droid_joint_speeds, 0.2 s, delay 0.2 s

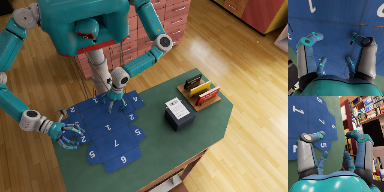R joints 33 55 -44 87 115 -25 21, 573 -242 115, 58 71 -40, 81 -55 19, 70, tips 0 -42 123, 42 0 123, 0 41 123, -41 0 123. L joints 58 19 -70 88 62 -69 38, 407 -34 26, 4 -33 -94, -78 59 -24, 86, tips 0 50 123, 48 0 123, 0 -49 123, -47 0 123. Torso joints 560. Base. Camera 1003 -132 918, -53 26 -81, 43 90 1

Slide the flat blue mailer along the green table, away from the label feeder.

[0.02, 0.02, -0.05, 0.02, -0.04, 0.07, 0.08, 0.45, 0.000, 0.000, 0.000, 0.000, 0.000, 0.000, 0.000, 0.000, 0.000, 0.000, 0.000, 0.000, 0.03, -0.02, 0.01, -0.05, 0.00, -0.01, 0.00, 0.32, 0.000, -0.012, -0.005, 0.000, 0.000, 0.000, 0.000, 0.000, 0.000, -0.005, 0.000, -0.001, 0.000, 0.000, 0.000, 0.00]
